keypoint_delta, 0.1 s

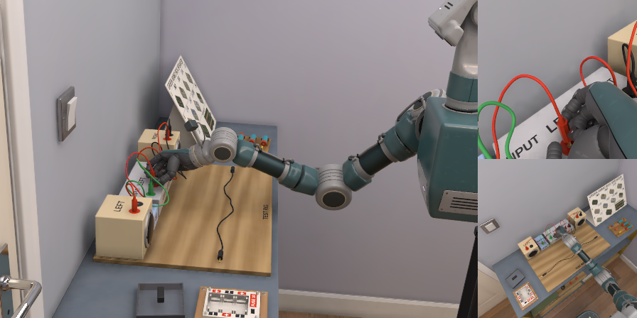R -191 700 1503, -63 66 -41, -54 0 84, 8, tips 17 31 107, 18 65 108, 6 43 75, -10 41 66, -21 39 60. Base. Camera 776, 2 38 92, 100 -6 0

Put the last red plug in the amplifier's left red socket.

R502496502498502506503502498t500500500i500498500m500500499r500500500l500500500 B500500500
